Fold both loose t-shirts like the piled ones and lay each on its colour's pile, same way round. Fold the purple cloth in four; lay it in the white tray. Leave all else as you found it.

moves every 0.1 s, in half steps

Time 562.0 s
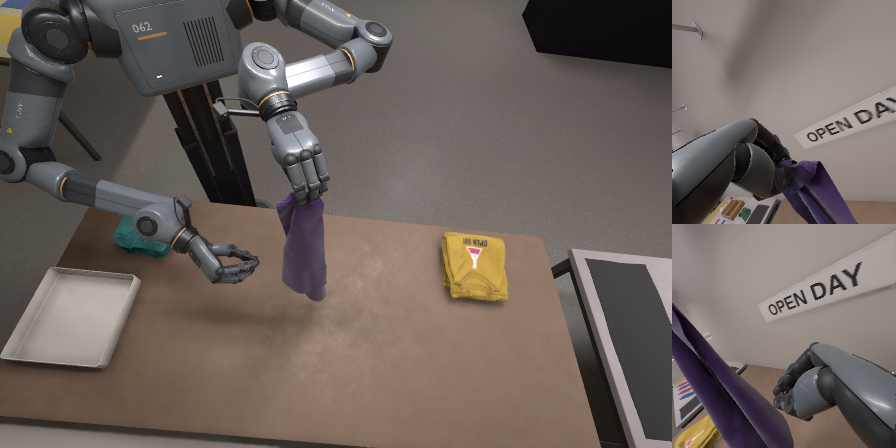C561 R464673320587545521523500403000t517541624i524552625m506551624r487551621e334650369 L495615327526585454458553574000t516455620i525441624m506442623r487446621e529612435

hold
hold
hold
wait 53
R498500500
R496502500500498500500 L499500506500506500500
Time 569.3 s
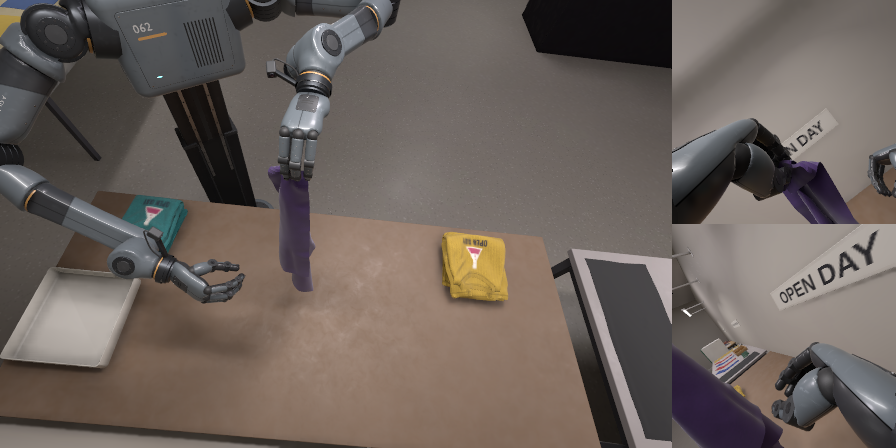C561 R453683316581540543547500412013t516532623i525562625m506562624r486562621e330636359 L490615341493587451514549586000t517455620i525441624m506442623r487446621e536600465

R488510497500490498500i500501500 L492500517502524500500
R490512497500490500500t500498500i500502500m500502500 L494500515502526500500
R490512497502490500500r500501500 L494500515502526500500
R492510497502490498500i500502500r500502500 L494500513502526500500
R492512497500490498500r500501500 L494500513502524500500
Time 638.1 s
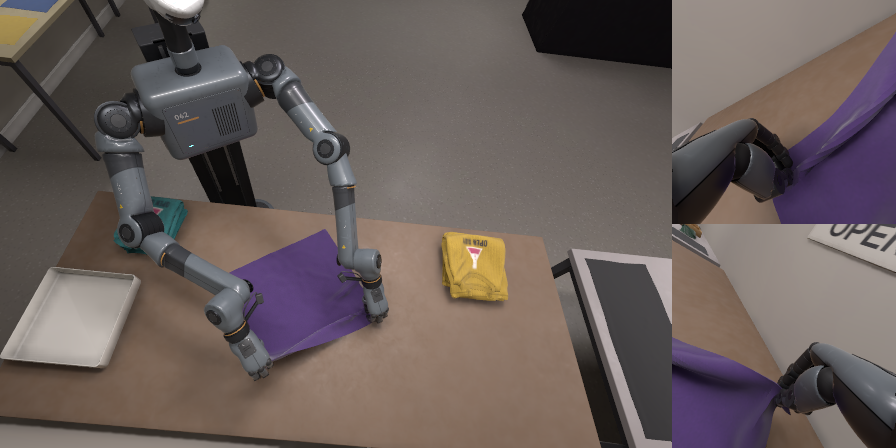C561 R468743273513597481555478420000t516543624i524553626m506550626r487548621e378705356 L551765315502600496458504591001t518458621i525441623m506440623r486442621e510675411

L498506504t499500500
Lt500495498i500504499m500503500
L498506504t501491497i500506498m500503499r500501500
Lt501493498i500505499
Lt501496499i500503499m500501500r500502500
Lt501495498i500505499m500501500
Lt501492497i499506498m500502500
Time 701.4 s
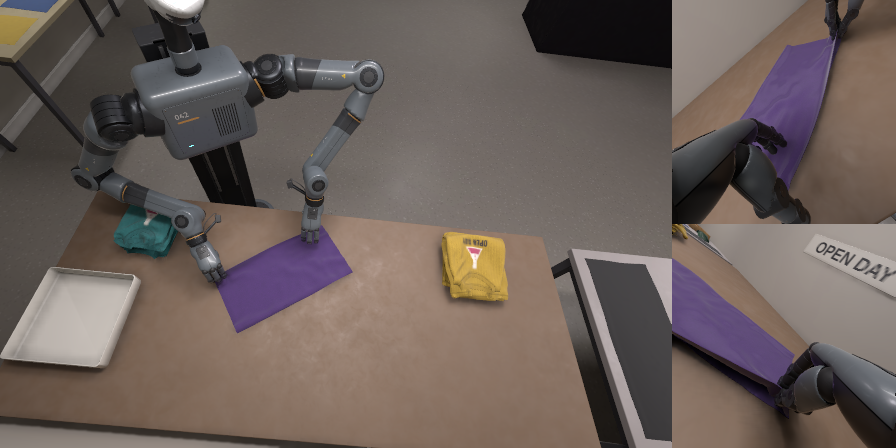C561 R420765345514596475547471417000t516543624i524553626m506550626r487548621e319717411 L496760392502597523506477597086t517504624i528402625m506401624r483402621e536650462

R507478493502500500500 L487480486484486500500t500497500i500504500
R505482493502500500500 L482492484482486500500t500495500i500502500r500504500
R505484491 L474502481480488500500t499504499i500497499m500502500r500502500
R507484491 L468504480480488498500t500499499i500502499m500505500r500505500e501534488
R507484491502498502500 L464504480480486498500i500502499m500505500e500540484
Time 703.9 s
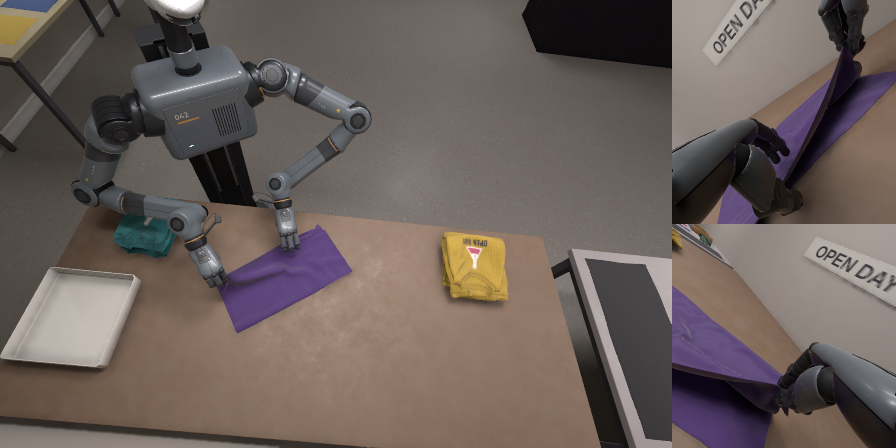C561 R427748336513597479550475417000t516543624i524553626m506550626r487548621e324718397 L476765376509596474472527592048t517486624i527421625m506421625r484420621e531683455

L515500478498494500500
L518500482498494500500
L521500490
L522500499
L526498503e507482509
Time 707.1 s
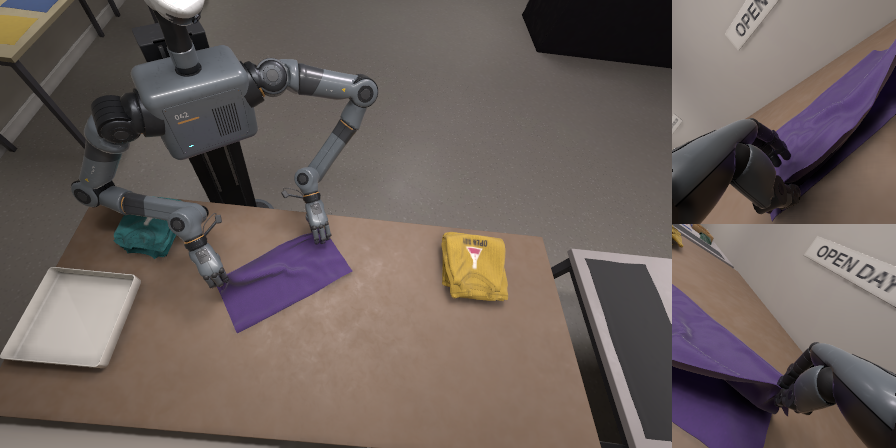C561 R427749336512597479550476417000t516543624i524553626m506550626r487548621e324718397 L504765385512596474464529589035t517479624i526428625m506427625r485429621e535670472

L497500506t500496500i500505500m500505500r500505500
L497500506t500496500i500505500m500505500r500505500
L497500506t500495500i500505500m500505500r500505500
L497500506500498500500t500495500i500505500m500505500r500505500
L497500506502498502500t500493500i500505500m500505500r500505500
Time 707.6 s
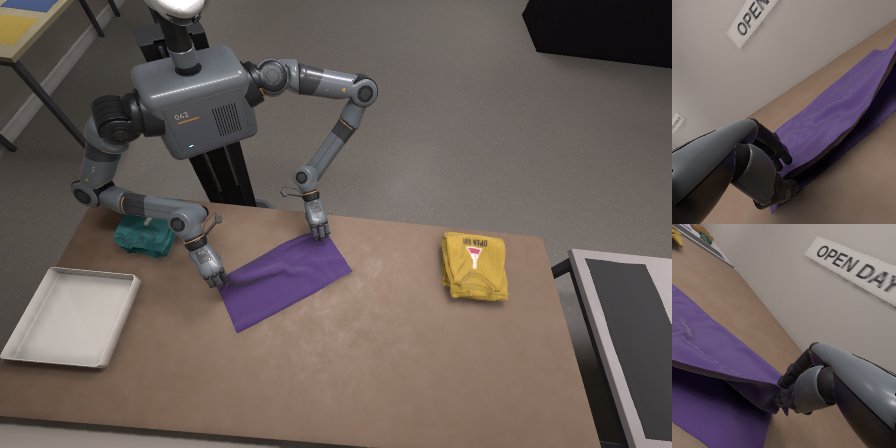C561 R427749336512597479550476417000t516543624i524553626m506550626r487548621e324718397 L503765387512596474463529588019t517472624i525436625m506436625r486438621e535671473

L497500506t500495500i499505500m500505500r500505500
L498500504t500495500i499505500m500505500r500505500
L497500506t500495500i499506500m500505500r500505500
L497500506502498500500t500495500i499506500m500505500r500505500
Lt500495500i499506500m500505500r500505500
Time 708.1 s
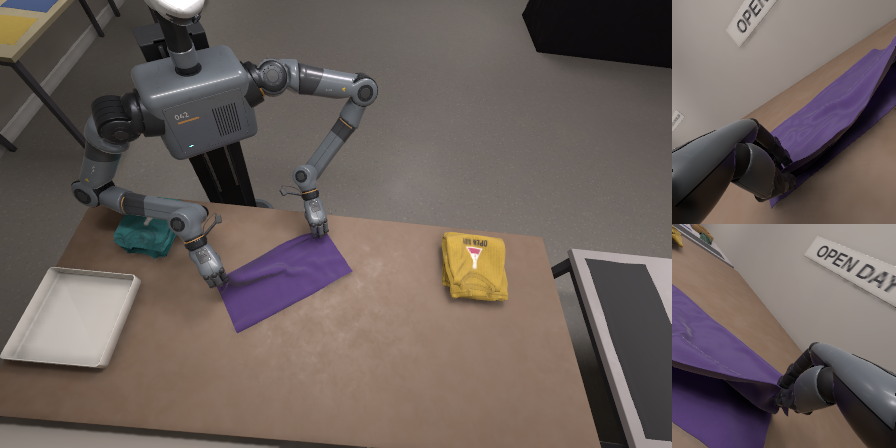C561 R427749336512597479550476417000t516543624i524553626m506550626r487548621e324718397 L502765388511596475462527588003t517464624i524444625m506443625r487445621e535670473

Lt500495500i499506500m500506500r500506500
Lt500495500i499507499m500506500r501506500
Lt500494500m500506500
Lt500492499m500505499
Lt501487496i499508497m500504498
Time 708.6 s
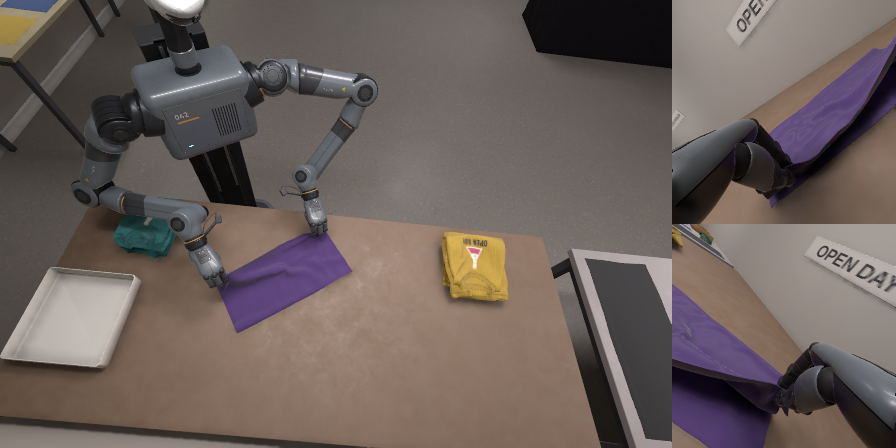C561 R427749336512597479550476417000t516543624i524553626m506550626r487548621e324718397 L502765388511596475462527588000t516462625i524448625m506449626r487452621e535670473

Lt503476491i499515494m500508496
Lt505467485i498521491m500511494
Lt505467485
hold
hold
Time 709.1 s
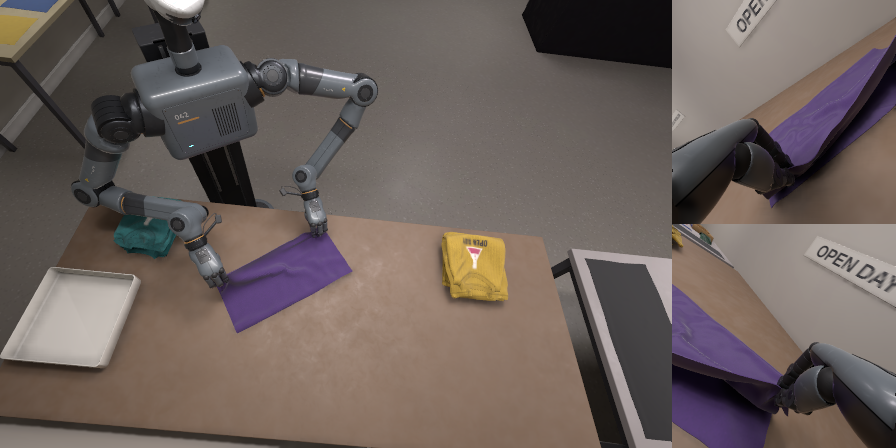C561 R427749336512597479550476417000t516543624i524553626m506550626r487548621e324718397 L502765388511596475462527588000t516461625i524449625m506450626r487452621e535670473

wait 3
R500498498 L504492496
R503496494 L509482493
R505492491e502496482 L516472486e504474500
R505490489502500500500e505496478 L518464482
R508488485 L520462480502498500500
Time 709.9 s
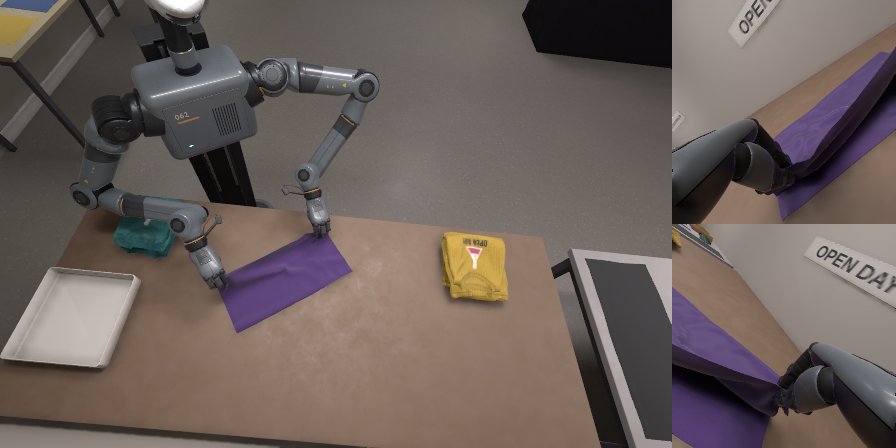C561 R428747334512597480550476417000t516543624i524553626m506550626r487548621e325717394 L505759386511596475462527588000t516461625i524449625m506450626r487452621e536666474

R508486483 L521462478
R508484483 L521464478502498500500
R508482483502500500500 L521464478
R510482481 L521464478502500500500
R511480479502500502500 L523464477502498500500
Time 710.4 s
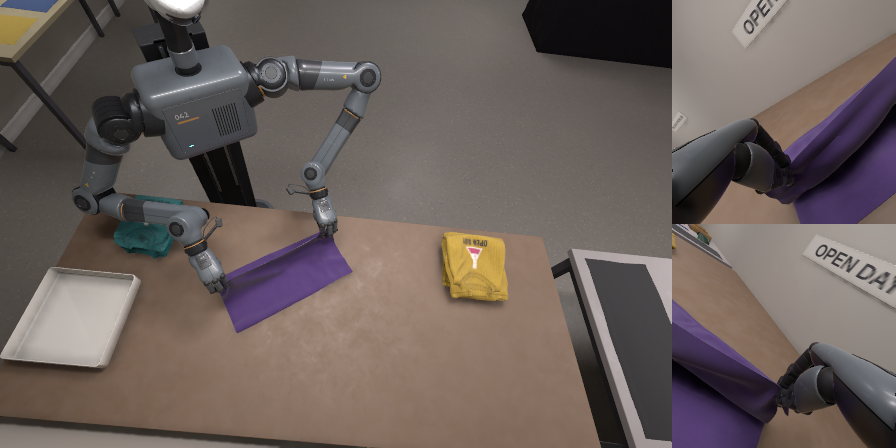C561 R430743330512597481551478417000t516543624i524553626m506550626r487548621e328717389 L511749380511597477460525588000t516461625i524449625m506450626r487452621e536659475

R513478477 L521464474504498500500
R513476475 L521464474
R513476475502500500500 L521466472502498500500
R513474473 L521468472502498502500
R513472473502500500500 L519468472502498502500
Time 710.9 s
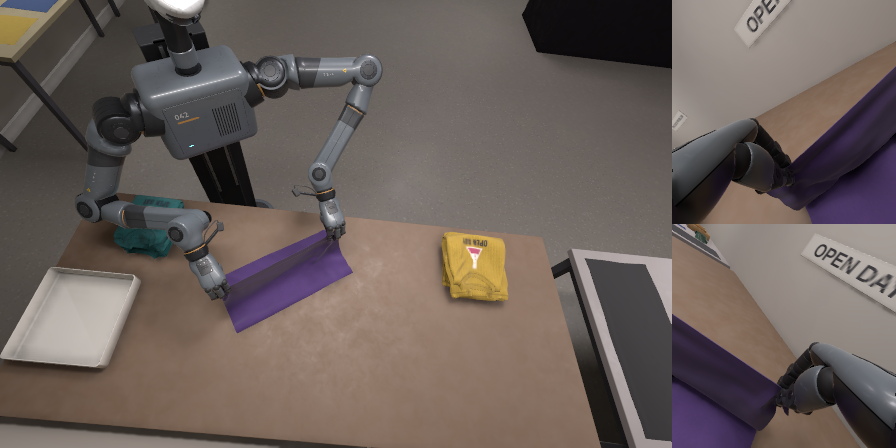C561 R433737323511598482551479416000t516543624i524553626m506550626r487548621e333717382 L516740372510597480458523588000t516461625i524449625m506450626r487452621e536654474

R513472471502500502500 L521466472502498500500e501476490
R513474471 L521466472504498500500
R513474471 L522468470
R515472472502500500500 L522468470502500500500
R516470470 L522466470504498500500
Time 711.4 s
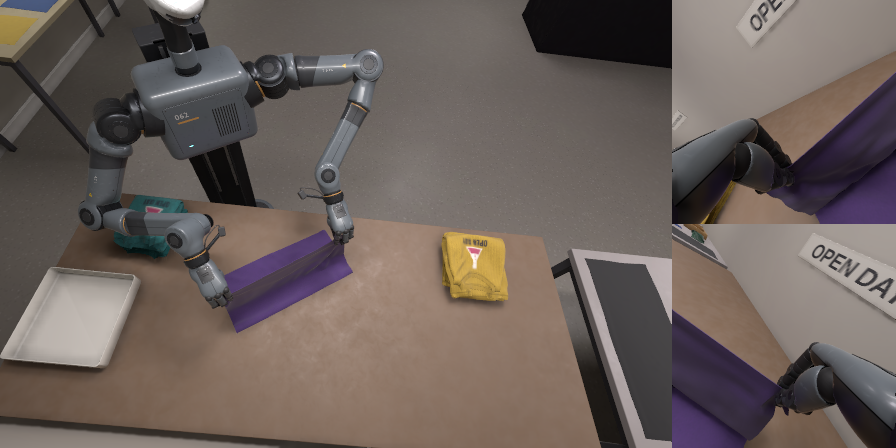C561 R437730315510598484551481416000t516544624i524553626m506550626r487548621e339715373 L522731364509598482457520588000t516461625i524449625m506450626r487452621e536649470

R516468470502502500500 L522464470
R516468468502502502500 L520464468502500500500
R516470468 L522468468502500500500
R516472468502500500500 L522470466504498500500
R518478466502500500500 L522476466
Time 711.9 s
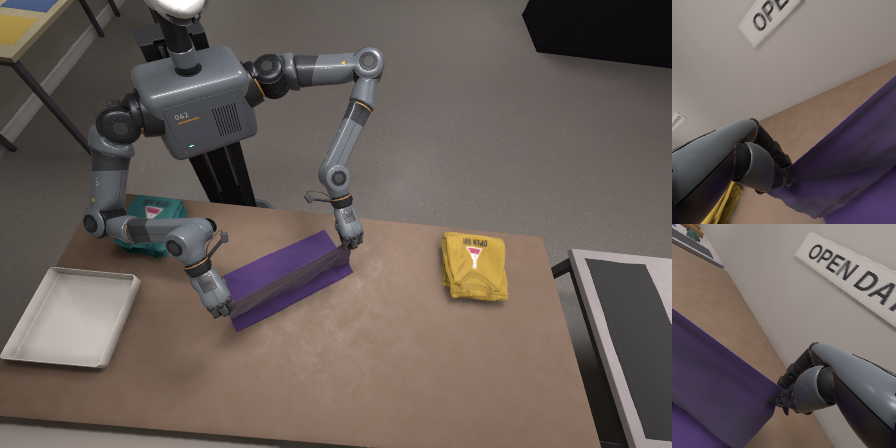C561 R442723308509599485551483416000t516544624i524553626m506550626r487548621e347712365 L527723356509598484455518588000t516461625i524449625m506450626r487452621e536646465

R518484464 L522484466502500500500
R519490460502500502500 L525492463504500502500e498492466
R521496458 L525498461e497490459
R521502456504500502500 L527502459504498500500e497500457
R521504456 L527506459504500500500e497504459
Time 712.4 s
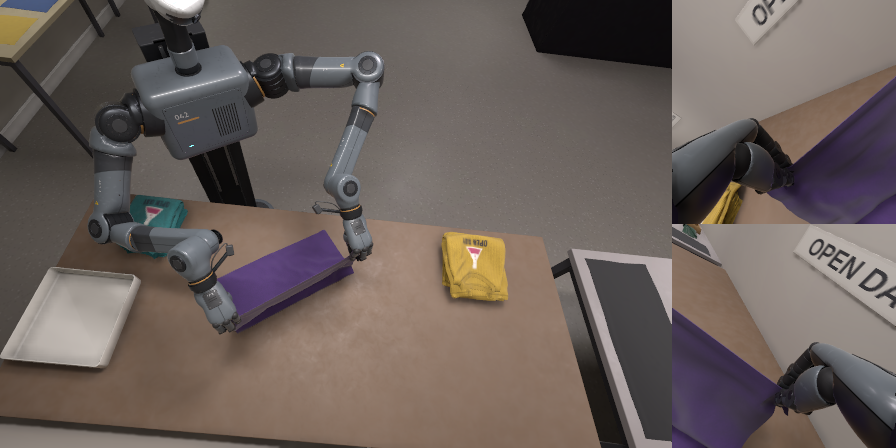C561 R448720297507599488552486415000t516544624i524553626m506550626r487548621e355708359 L533720345507599488455514588000t516461625i524449625m506450626r487452621e535644456

R521508458502500500500 L525510461504500500500
R518514464502500500500 L522514464
R516524468502502502500 L520524470502498500500
R516532470 L519534474502498502500
R511534477500500500500 L516536480
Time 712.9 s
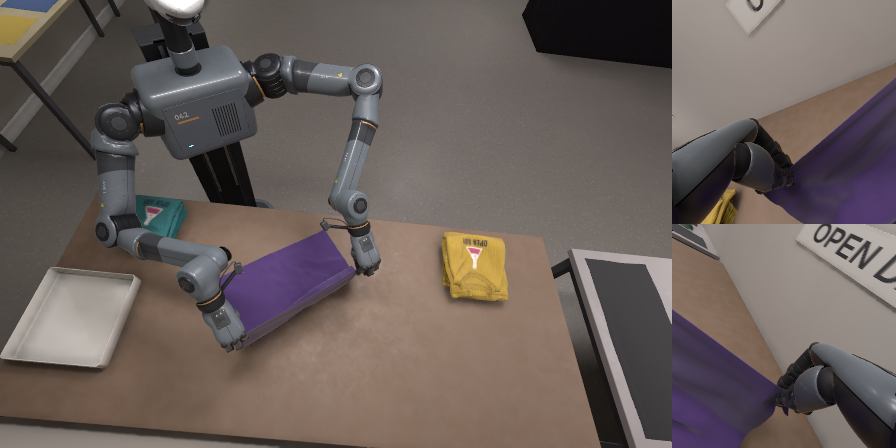C561 R453724288505599491551489415000t516544624i524553626m506550626r487548621e363706355 L538723336506599491454511588000t516461625i524449625m506450626r487452621e534647446

R506528485 L512528487500500500500
R501516492500500500500 L504516496
L502506502
hold
hold
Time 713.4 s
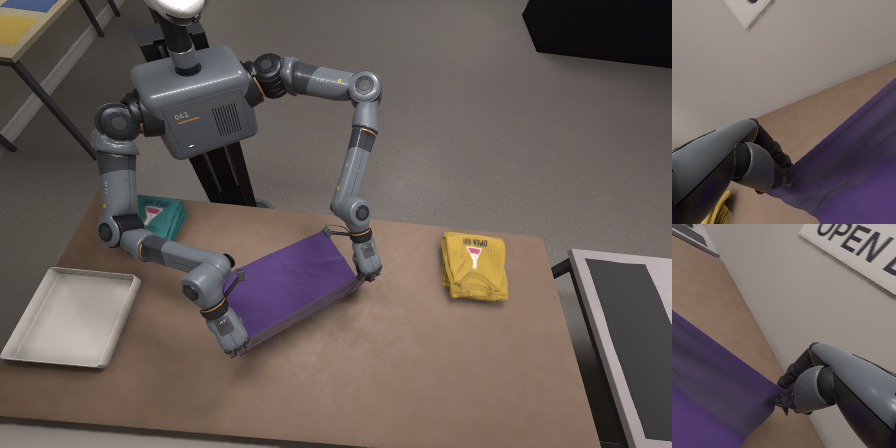C561 R454728285505599491552489415000t517544624i524554626m506550626r487548621e364706355 L540728334505599491454511588000t516461625i524449625m506450626r487452621e533650444

hold
hold
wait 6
R495492505 L499492508
R491482511498500500500 L494480513
R486472520498500498500e478498499 L491470521498500498500
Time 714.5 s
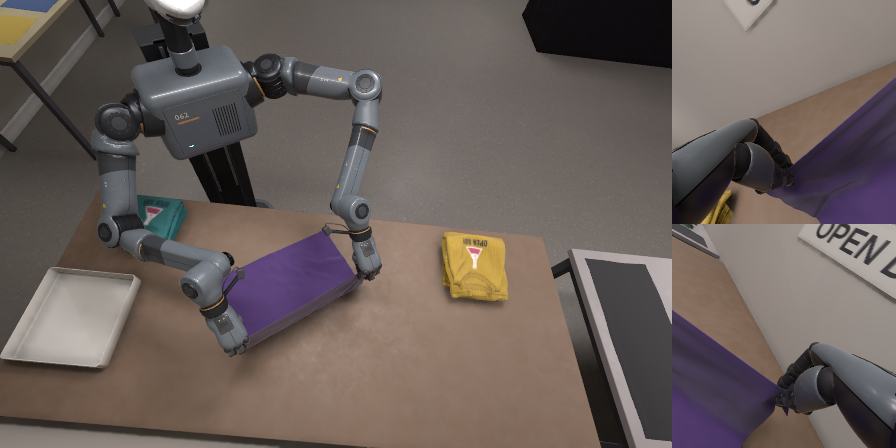C561 R454727286505599491552489415000t517544624i524554626m506550626r487548621e363706356 L539727334505599491454511588000t516461625i524449625m506450626r487452621e534648445

R481470528496500498500 L487468529496500496500
R478476532496500498500 L484476534496500498500
R478488534496500498500 L484488536496500498500
R478498536496500498500 L481498540496500498500
R475504537496500498500 L479504542494500497500e504494539
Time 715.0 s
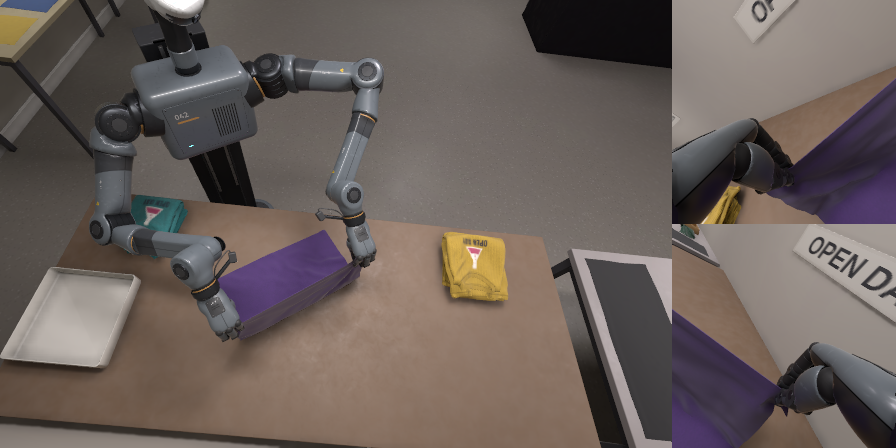C561 R449721295508599487551484416000t517544624i524553626m506550626r487548621e356708359 L534721343508599487455515588000t516461625i524449625m506450626r487452621e535646455

R475508539496500498500 L479508542494500497500e502496534
R475510539494500497500 L479510542496500498500e504504539
R475514537 L481514542496500498500e502510534
R478518536496502500500 L481516538494500497500
R478522534 L482520536494500497500
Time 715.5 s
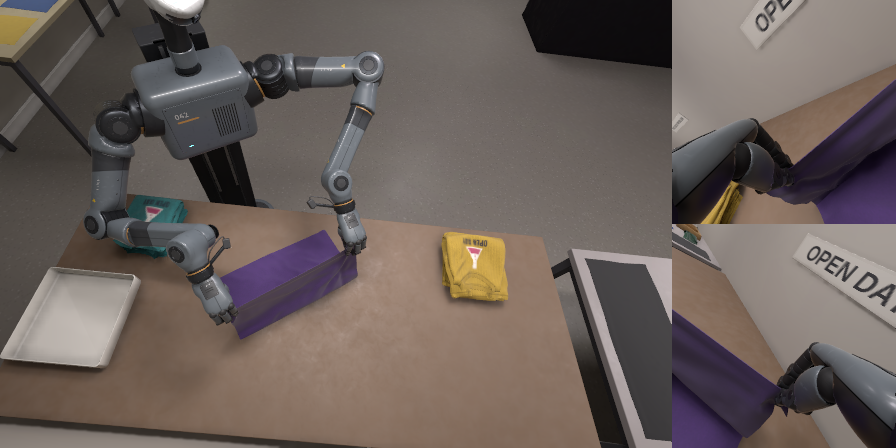C561 R443724305510598483551480416000t517544624i524553626m506550626r487548621e347712366 L529724353510598482455521587000t516461625i524449625m506450626r487452621e536647464

R480524534498502498500 L484524536496500498500
R480528532 L484528534496500498500
R480532530496500498500 L484532532496498498500
R481536528 L484536532496498498500
R481538528498502500500 L486538531494500497500
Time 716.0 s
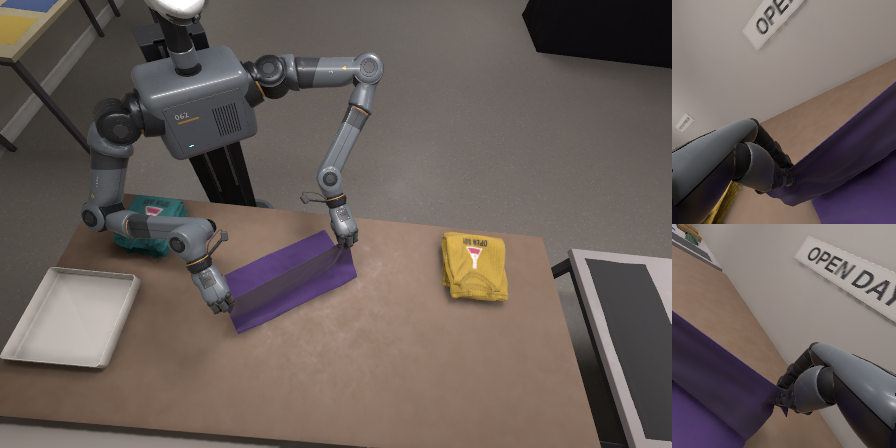C561 R439731313512597480550477416000t517544624i524553626m506550626r487548621e340716374 L524731361513597478455525586000t516461625i524449625m506450626r487452621e536652469

R485534522498502500500 L489532523
R490526517 L492524517498500500500
R493514507 L497514510
R496506502
L500502502
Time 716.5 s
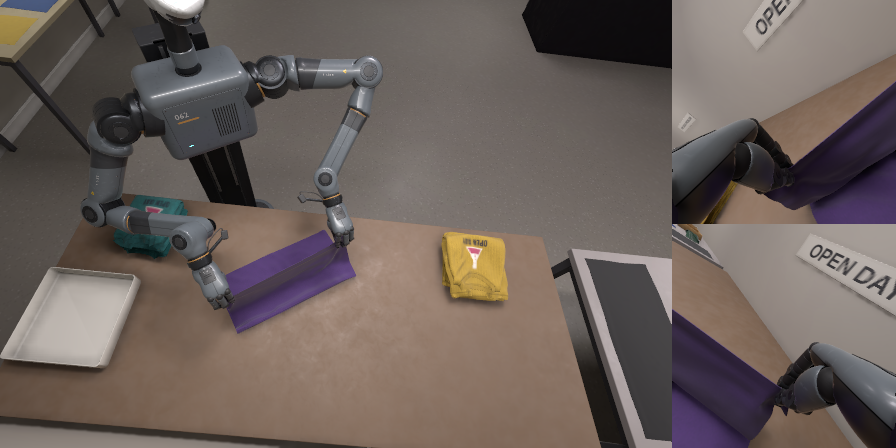C561 R437737316512597479549476416000t517544624i524553626m506550626r487548621e337718379 L522736365513596476456527586000t516461625i524449625m506450626r487452621e536654470

hold
hold
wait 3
R493508507498500500500 L497508508498500498500
R490516515 L494516515496500498500
R485526522498502498500e477500523 L489526525494498497500
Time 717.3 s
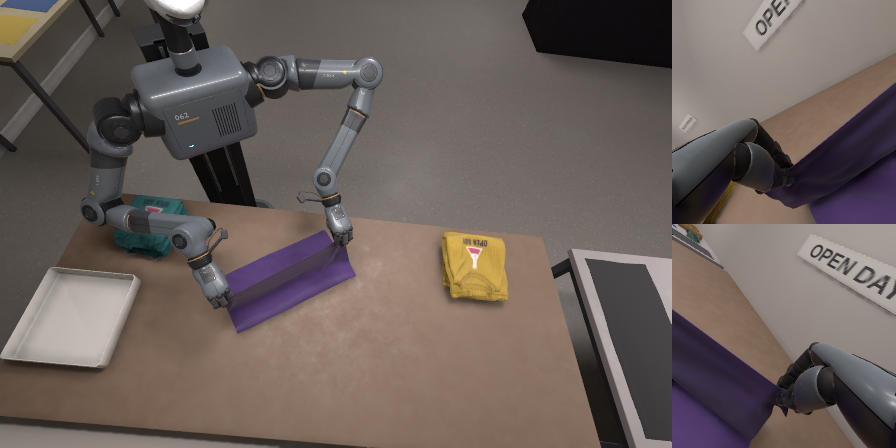C561 R436738318512597479549476416000t517544624i524553626m506550626r487548621e336718380 L522738366514596475456528585000t516461625i524449625m506450626r487452621e536656471

R483532528e474502529 L486532531494498497500
R480536530498500500500 L482536532494498497500
R480534530498500500500 L484534532494498497500e500516504
R481534528498502500500 L484534530494498497500
R483534528498502498500 L486534531494498497500
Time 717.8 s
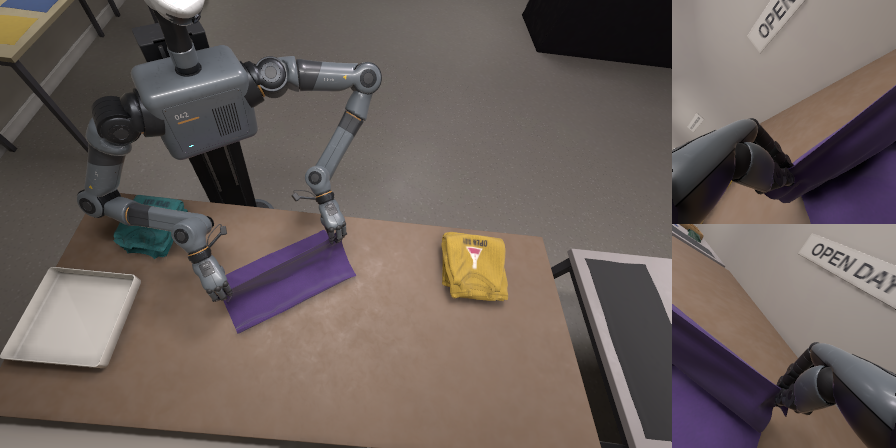C561 R432747325513596477548474416000t517544624i524553626m506550626r487548621e331719389 L517746373517594470456534583000t516460625i524449625m506450626r487452621e536660472

R483534526 L486534531494498497500
R483532526498500498500 L487532529494500497500
R483532526496500500500 L487532529494498497500
R483534526496500500500 L487532529494498497500
R483532524 L487532527494498497500
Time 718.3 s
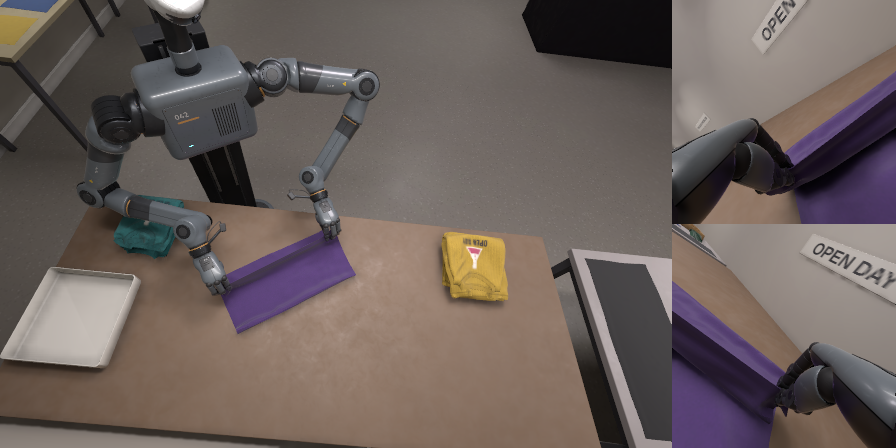C561 R428755332514596475547471417000t517544624i524553626m506550626r487548621e326720398 L514755380519592466456540581000t516460625i524449625m506450626r487452621e535667474

R485530522498500498500 L489530525494498497500
R486528520 L489528523496498498500
R486526520498500498500 L489526521496498498500
R488524519e488496521 L492524519494498497500
R490522515498500500500e490496515 L492522519496500498500
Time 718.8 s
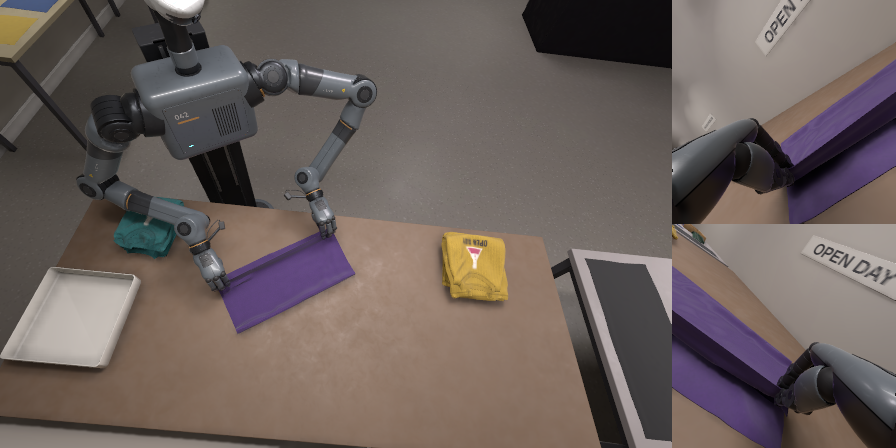C561 R425762337515595473546469417000t517544624i524553626m506550626r487548621e324719405 L511762386522590462456544578000t516460625i524449625m506450626r487452621e534673474

R490520513498500500500 L494518517496500498500
R490516513 L494518515496500498500
R493512509498500500500 L497514512
R495508505 L497510508
R496504504 L499506506
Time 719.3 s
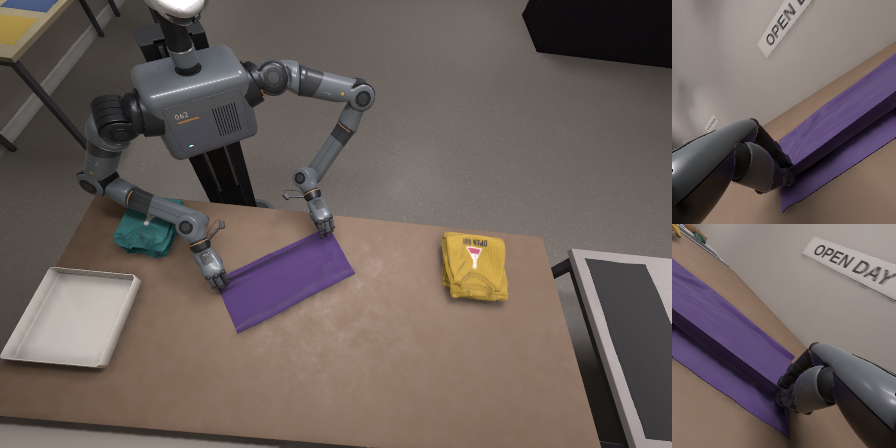C561 R424765340515595472546468418000t517544624i524553626m506550626r487548621e323719409 L509765388523588460457547577000t515460625i524449625m506450626r487452621e534676474

Le500498496
hold
R498502500
Rt504530486
R498502502502500500500t503522490i499485494m500493495r500502500 L500500504504500500500t504475489i499514494m500507496r500498500
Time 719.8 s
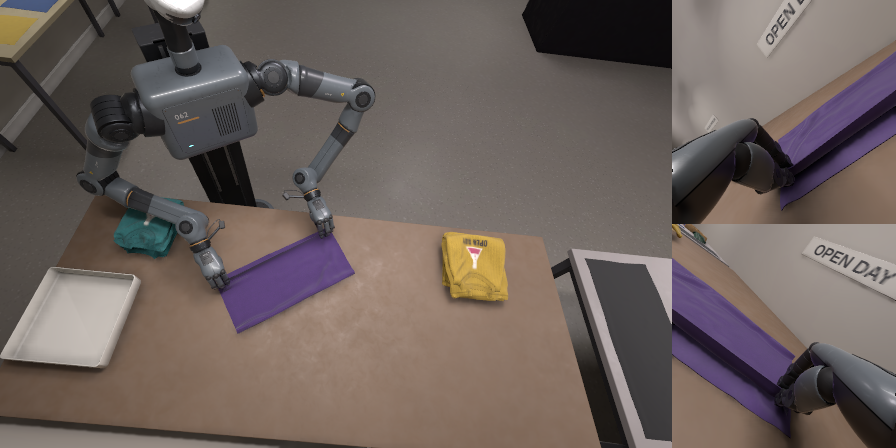C561 R424766340515595472546468418000t517544624i524553626m506550626r487548621e323719409 L509766388523589460457547577000t515460625i524449625m506450626r487452621e534676473

R496500502504500502500t501509496i499492497m500497497 L500500504508500503500t502487496i500505498m500503498r500497500
R496500504506500503500t500494499i500503499m500507499r499510501 L500498504513500508500t501502499i501495500m500494499r499490501
R496500504507500505500t500499500i500498499m500502499r500503500 L499498506517500510500t501499499i500498500m500499499r500497500
R496500504509500505500t500494500i500503499m500506499r499506499 L497500506519502510500t501504499i501492500m500494499r499494500
R497498506511500505500i500502499m500503500r500502499 L497500506519502510500t501502500i500497499m500498500r500499499
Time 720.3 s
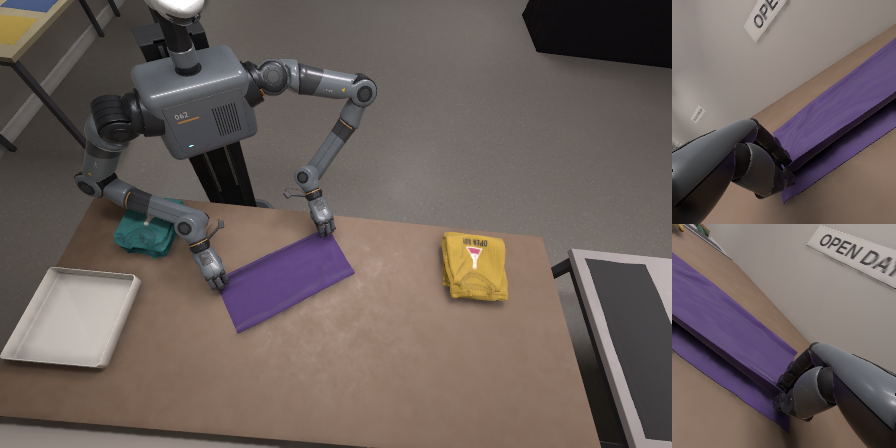C561 R423766341512597478547475415001t517538624i524555625m506555624r487555621e322719407 L509766390517595473454532583002t517462624i524443625m506444624r487444621e535672474

R497500506511498507500t500490499i501508498m500508500r499508500 L498498504517502510500t500508499i501493498m500493500r499493500
R498500504511496507500t500497500i500503500m500502500r500502500 L498498504515504510500t500503500i500499499m500498500r500497500
R496500504511494507500t500495500i501506501m500506500r499506500 L498500504515506508500t500507500i501494500m500493500r499493500
R496498504511494507500 L497500506515506508500t500503500i500497501m500496500r500496500
R498498504513494508500t500492500i501508500m500509500r499509500 L498498504515506508500t500508500i501492501m500491500r499492500
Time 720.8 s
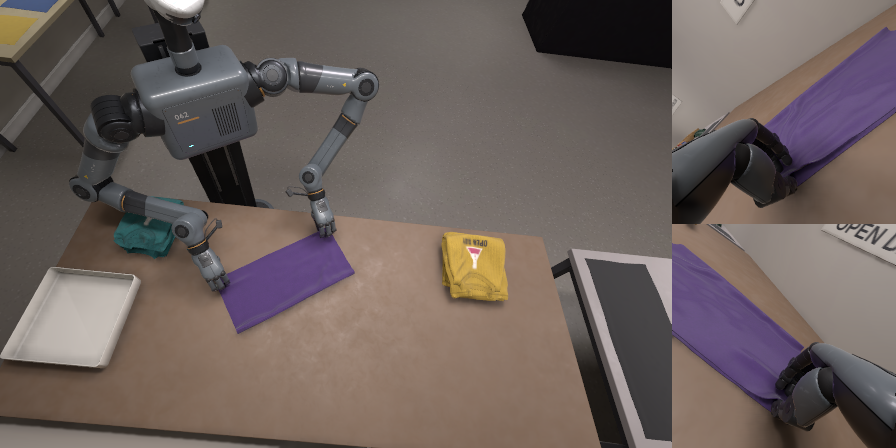C561 R422766342507599488552486416015t517531624i525563625m506563624r486562621e322717401 L508766391509599485455517588015t517469623i525437624m506437625r486437621e535667475

R498500504513494508500t500498500i500502500m500502500r500502500 L498500504515506508500t500503500i500498500m500498500r500498500
R496500504511494507500t500494500i501505500m500505500r500506500 L497500506515506508500t500507500i501494500m500494500r499494500
R496498504511494509500t500498500i500502500m500502500r500502500 L497500508515508508500t500502500i500498500m500498500r500498500e503476492
R495498505513494510500t500492500i501507500m500507500r499508500 L497498506515508506500t500507500i501493500m500493500r499493500
R495498505513492508500t500498500i500502500m500502500r500502500 L497498506515508506500t500502500i500498500m500498500r500498500
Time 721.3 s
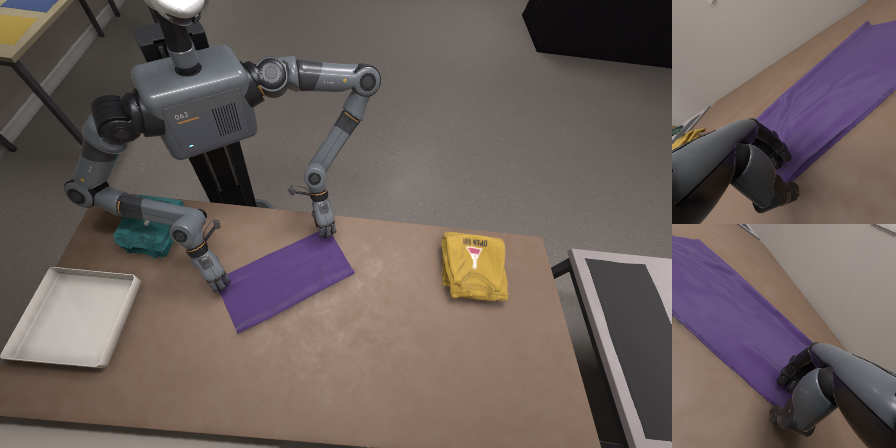C561 R420766344499600501558502418032t517523624i526571625m506571624r485572621e322715395 L507766393501600501460500592032t517477623i526429625m506429625r485429621e536661473

R495498505511492507500t500494500i501506500m500506500r499506500 L497498508515508506500t500507500i501494500m500494500r499493500
R495498505511492509500t500498500i500502500m500502500r500501500 L497498508513508506500t500502500i500498500m500498500r500498500
R495498507511492509500t500493500i501507500m500507500r499506500 L497498508513508506500t500507500i501493500m500493500r499493500
R495498507511492509500t500498500i500501500m500501500r500501500 L495500509513510506500t500502500i500498500m500498500r500498500
R493498509509490507500t500493500i501506500m500506500r499506500 L495498509512512503500t500507500i501494500m500494500r499494500
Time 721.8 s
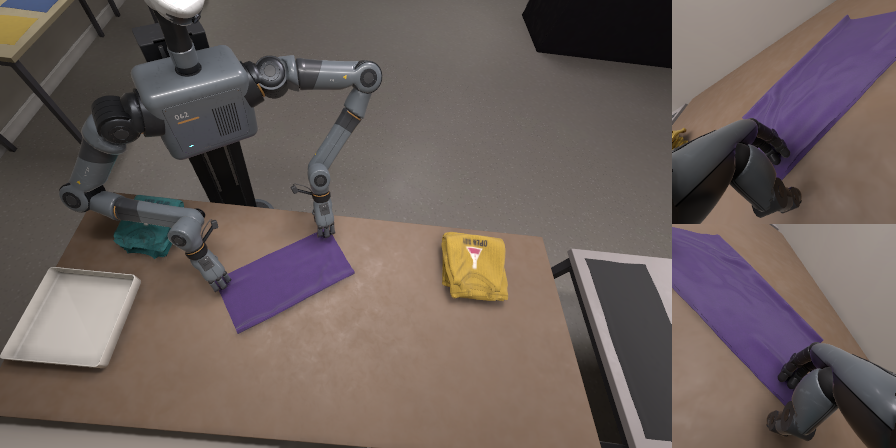C561 R419766346490599511563514424042t516517624i526576625m506577625r485576621e322713389 L506766396496599514468486594043t517483623i526423625m506423625r485423621e536657472

R493498511505488505500t500498500i500501500m500501500r500502500 L493496511508512503500t500502500i500499500m500498500r500498500
R490496513505486505500t500493500i501507500m500507500r499507500 L492496513508514503500t500507500i501494500m500493500r499494500
R490496513505486505500t500498500i500502500m500501500r500502500 L492498515508514501500t500502500i500498500m500498500r500499500
R493496511504488504500t500494500i501506500m500506500r499506500 L492498513506512501500t500506500i501494500m500494500r499494500
R495498509504492502500 L495498507504508500500
